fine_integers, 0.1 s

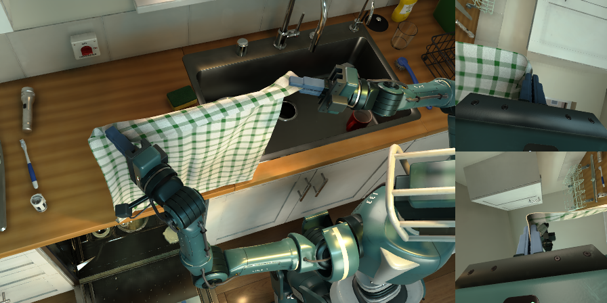R 329 279 1502, 40 91 9, 4 8 -100, 2. L 323 668 1478, 90 43 -1, 2 0 100, 2. Camera -150 671 2241, 43 -24 -87, -33 -94 9
32894,27909,150235,-14630,3016,-3342,195,32316,66821,147810,9817,15375,15234,201

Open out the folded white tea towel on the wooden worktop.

32946,27992,147956,-14822,2908,-3195,0,32445,66885,145512,9822,15382,15202,0
